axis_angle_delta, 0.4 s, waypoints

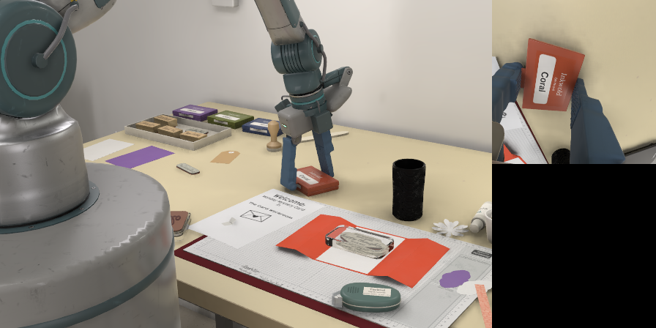R 516 -448 23, 8 -21 -97, 36 -90 23, 72. Camera -735 -215 511, 94 -6 -35, -8 -100 -5

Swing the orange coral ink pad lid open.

position: -0.3 0.5 -0.9; rotation: 0.93 0.36 0.02 2.8; gripper: 6.0
